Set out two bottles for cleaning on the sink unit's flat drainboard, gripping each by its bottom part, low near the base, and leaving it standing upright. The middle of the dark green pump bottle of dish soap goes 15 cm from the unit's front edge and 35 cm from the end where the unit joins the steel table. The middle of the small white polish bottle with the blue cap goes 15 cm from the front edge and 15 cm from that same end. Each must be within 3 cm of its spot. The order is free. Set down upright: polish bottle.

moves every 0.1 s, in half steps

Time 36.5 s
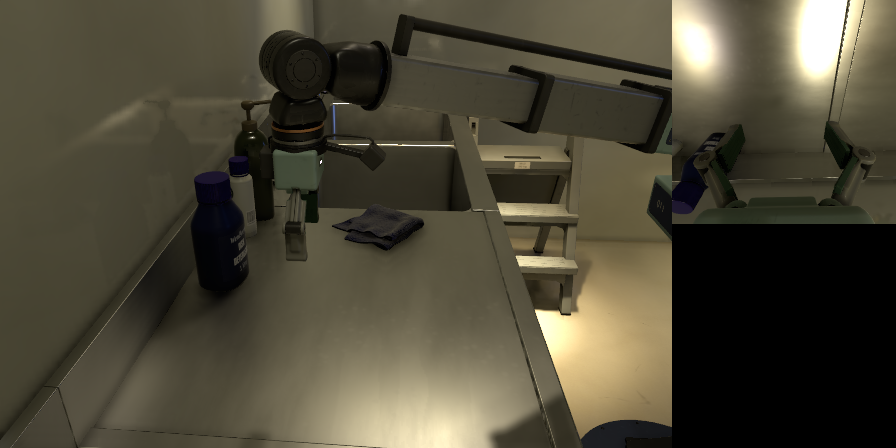C526 R487581413500600500489500401096e509530422

R504500525 B500510500
R502500526 B500510500
R502500526 B500510500
R503500528 B500511500
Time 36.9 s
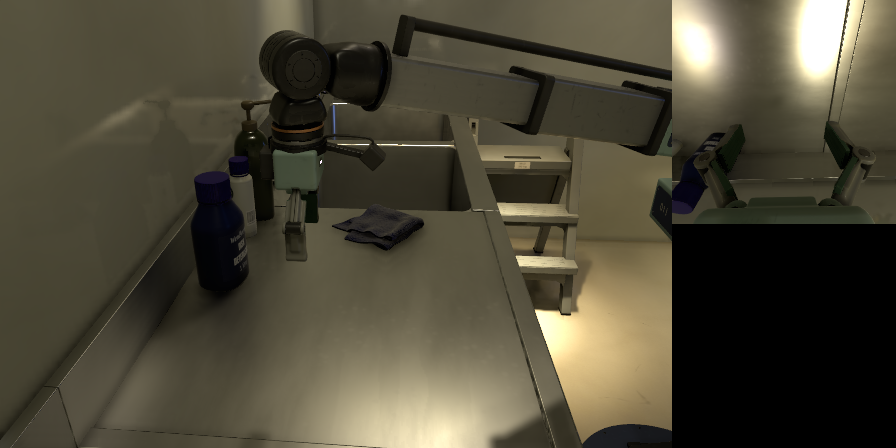C526 R487581413500600500489500401096e509530421

R504500529 B500512500
R504500529 B500512500
R503500532 B500512500
R504500534 B500513500
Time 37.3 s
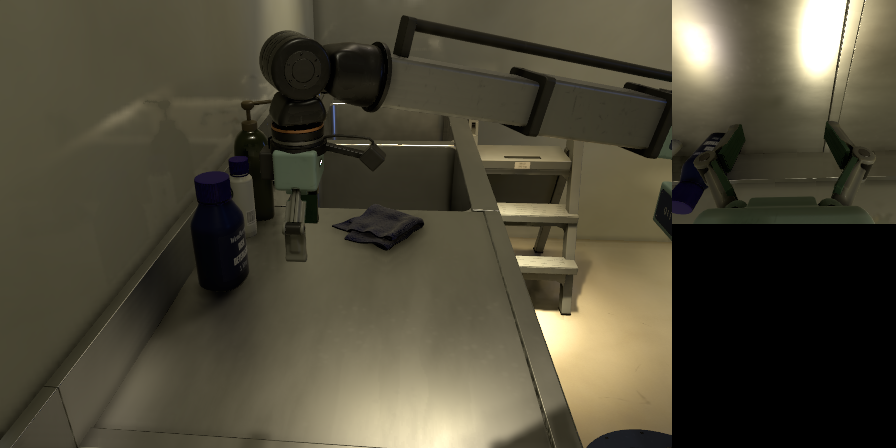C526 R487581413500600500489500401096e510530421

R504500534 B500513500
R504500534 B500514500
R503500537 B500514500
R504500538 B500514500
